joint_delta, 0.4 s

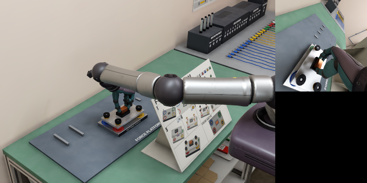R joints -38 90 -73 46 43 84 88, 661 73 82, -13 6 -99, -5 -100 -5, 30, tips 15 24 124, 23 70 125, 7 70 125, -10 42 56, -22 42 51. Torso joints 773. Base. Camera -165 1018 951, 53 -66 -53, -78 -62 1

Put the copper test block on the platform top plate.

R501501501498500500500499t500498500i500501500m500501500r500500500l500500500 B500500500
